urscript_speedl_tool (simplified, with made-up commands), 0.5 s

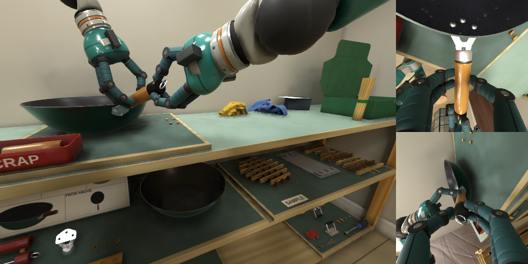R -76 10 331, -75 32 58, 14 93 -34, 18, tips 0 -21 145, 12 12 145, -12 16 147. L -151 35 384, 41 91 1, 53 -24 81, 21, tips 0 20 145, 12 -18 146, -12 -18 146. Base. Camera 942, 0 30 95, 100 0 0

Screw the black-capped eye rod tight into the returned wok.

right: speedl(in_tool([0.002, 0.001, 0.002, -0.02, 0.00, 2.09]), a=5)
right: rq_move(248)
right: set_thumb([0.000, -0.003, 0.004])
right: set_index([0.000, 0.003, 0.002])
right: set_middle([0.000, 0.002, 0.002])
left: speedl(in_tool([0.000, 0.000, 0.000, 0.00, 0.00, 0.00]), a=5)
left: rq_move(243)
left: set_thumb([0.000, 0.000, 0.000])
left: set_index([0.000, 0.000, 0.000])
left: set_middle([0.000, 0.000, 0.000])
set_base([0.000, 0.000, 0.000])
